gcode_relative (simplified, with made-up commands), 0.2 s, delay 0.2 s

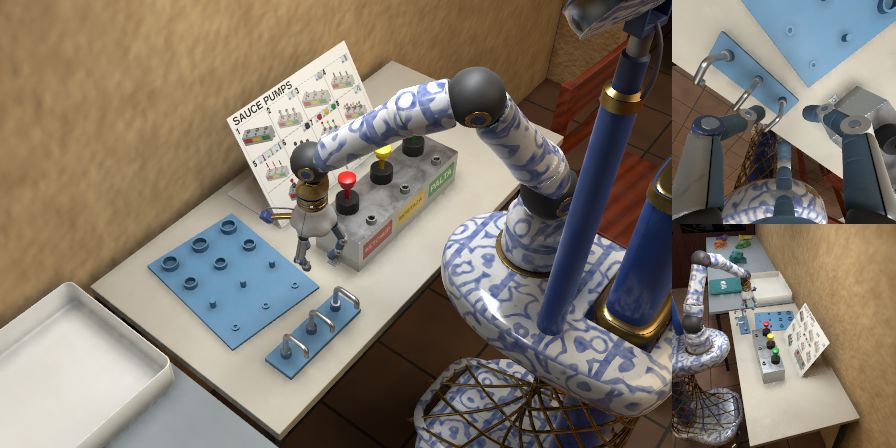R 392 311 988, 0 0 -100, 22 -98 0, 50, tips 0 -33 146, 28 16 146, -28 17 146. Base. Camera -317 1070 2153, 45 -53 -72, -77 -64 -1

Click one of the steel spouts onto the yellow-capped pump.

G91 G1 X-11.2 Y43.1 Z-19.6 A0.5 B0.0 C-4.9 S49.5
